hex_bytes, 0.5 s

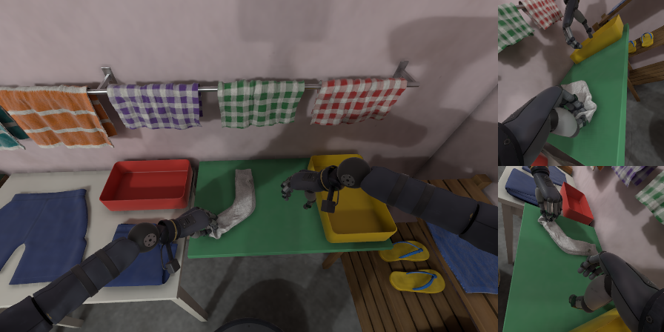R 148 612 371, 0 100 -1, -84 0 54, 47, tips 15 16 125, 21 78 125, 4 78 125, -12 78 122, -28 81 109. L -126 702 314, 25 95 19, -75 32 -57, 0, tips 16 -44 121, 21 -58 125, 4 -58 124, -12 -56 122, -27 -58 109. Base. Head 0 50. Camera 1535, 0 77 64, 100 0 0

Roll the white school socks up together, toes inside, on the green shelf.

8008008008008008008168008008008008008008008008008008008008008008007F87E680885380A7FAFFF81B7607B87F68637E480B8407EF8008228007F7820800800800800800800
